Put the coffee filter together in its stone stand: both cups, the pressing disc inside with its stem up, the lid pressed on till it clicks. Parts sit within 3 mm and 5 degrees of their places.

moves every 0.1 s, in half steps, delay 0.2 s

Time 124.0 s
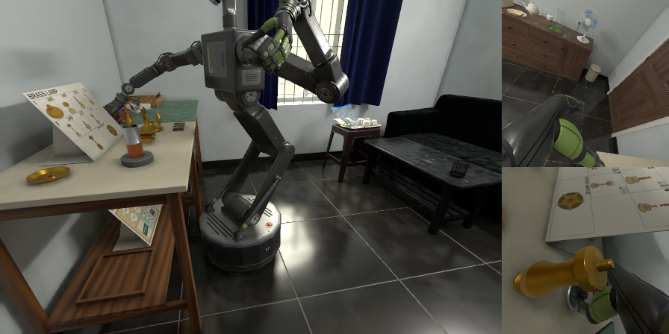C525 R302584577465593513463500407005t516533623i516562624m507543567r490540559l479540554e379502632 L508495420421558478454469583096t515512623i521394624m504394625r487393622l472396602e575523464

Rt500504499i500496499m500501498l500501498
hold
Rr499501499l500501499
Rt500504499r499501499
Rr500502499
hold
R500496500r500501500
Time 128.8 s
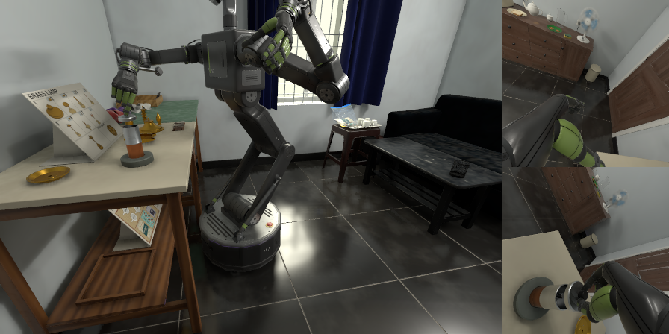C525 R393543457468593483547500412005t515534623i516562624m507545563r490543556l478542551e369500556 L508496419421558478454469583096t515512623i521394624m504394625r487393622l472396602e575522464

R501500503t501505499i501495499l500500501
hold
hold
hold
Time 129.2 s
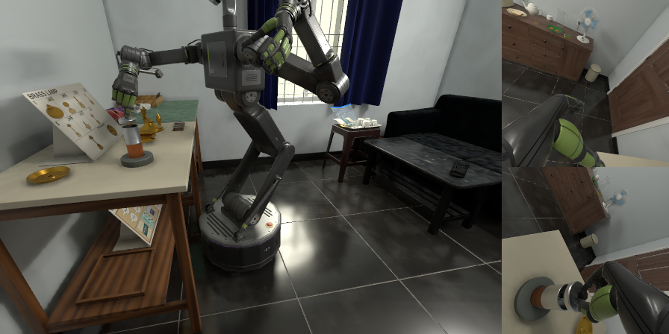C525 R393544457468593483547500412005t515533624i516562625m507545563r490543556l478542551e369500556 L508496419421558478454469583096t515512623i521394624m504394625r487393622l472396602e575522464

Rt500506499i500494498m500500501r500500501l501500500
hold
hold
hold
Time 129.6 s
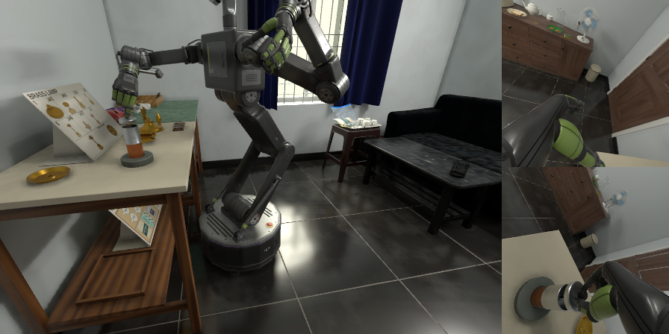C525 R393544457468593483547500412005t515533624i516562625m507545564r490543557l478542552e369500556 L508496419421558478454469583096t515512623i521394624m504394625r487393622l472396602e575522464

hold
hold
R499498504
hold
R501498504
Rt502506498
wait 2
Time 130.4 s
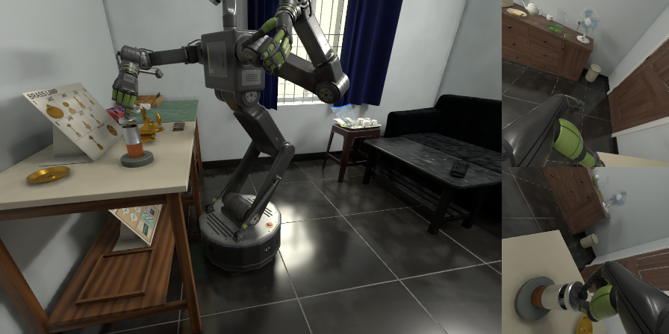C525 R393544457468593483547500412005t515533624i516562625m507545564r490543557l478542552e369500556 L508496419421558478454469583096t515512623i521394624m504394625r487393622l472396602e575522464

R500508506
R501518509
R502520507
R501516504
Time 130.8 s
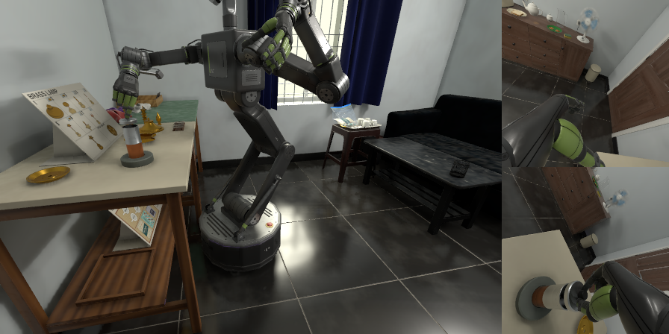C525 R393546458468593483547500412005t516534624i516562625m507545564r490543557l478542552e369502557 L508496419421558478454469583096t515512623i521394624m504394625r487393622l472396602e575522464

R499512502
R499510502
hold
hold
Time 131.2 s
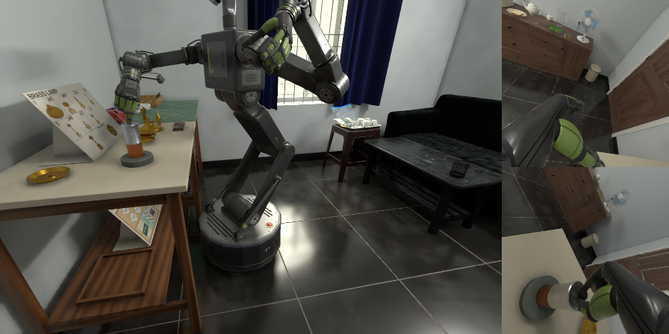C525 R393549458468593483547500412005t516534624i516562625m507545564r490543557l478542552e369503557 L508496419421558478454469583096t515512623i521394624m504394625r487393622l472396602e575522464

hold
R501502503
R501506503
R501510503
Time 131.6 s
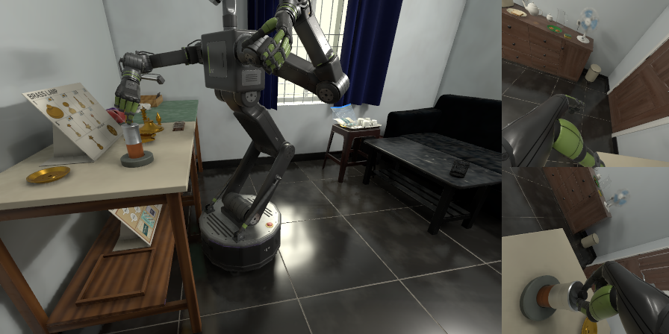C525 R393550458468593483547500412005t516534624i516562625m507545564r490543557l478542552e369504557 L508496419421558478454469583096t515512623i521394624m504394625r487393622l472396602e575522464

R499512502t500507498i501493498
R499514502502500501500t500509498i501491498m500500499r500500499
R499518504t501511497i501490497
R499518504t502512496i502488496
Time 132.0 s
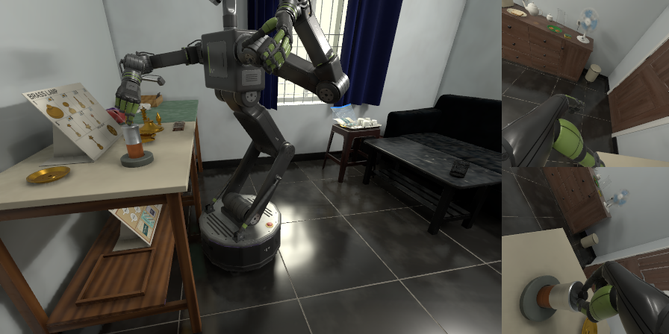C525 R393550458467593482547500412005t514533624i515562625m507545564r490543557l478542552e369504557 L508496420421558478454469583096t515512623i521394624m504394625r487393622l472396602e575522464

Rt502514496i502487496l500500499
R499510504t503516495i503485495
R499504504
R499500504
R499496504i502485495
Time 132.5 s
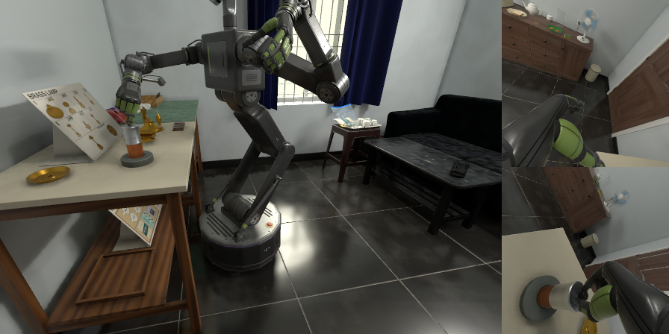C525 R393550458467593482547500412004t514534624i516561625m507545563r490543556l478542551e369504557 L508496420421558478454469583096t515512623i521394624m504394625r487393622l472396602e575522464

hold
Rt501512496i501488496
Rt501507498i501493498
Rt501506499i501494499
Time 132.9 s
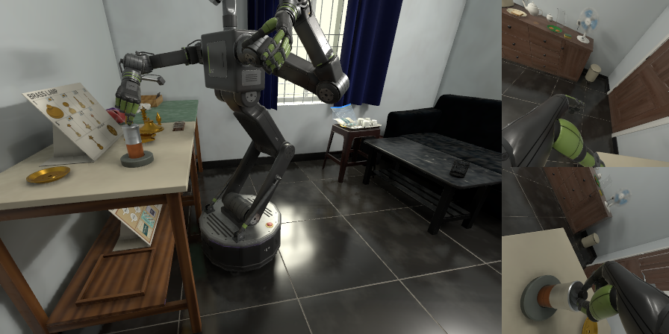C525 R393550458467593483547500412004t515534624i515561625m507545563r490543556l478542551e369504557 L508496419421558478454469583096t515512623i521394624m504394625r487393622l472396602e575522464

Rt501504499i501496499
Rt500502499i500498499
Rt500499500i500501500
Rt500497500i500503500
